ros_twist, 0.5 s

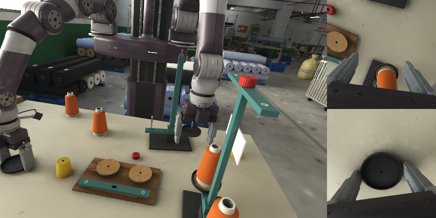R 547 -275 15, 0 0 -100, 16 99 0, 90. L 461 276 151, 0 1 -100, -20 98 1, 94. Base. Camera 946 213 460, -91 -8 -42, -13 99 10

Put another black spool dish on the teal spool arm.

right_twist: {linear: {x: 0.000, y: 0.001, z: 0.035}, angular: {x: 0.00, y: 0.00, z: 0.00}}
right_gripper: {position: 0.074}
left_twist: {linear: {x: 0.000, y: 0.000, z: 0.000}, angular: {x: 0.00, y: 0.00, z: 0.00}}
left_gripper: {position: 0.094}
cmd_vel: {linear: {x: 0.000, y: 0.000}, angular: {z: 0.000}}
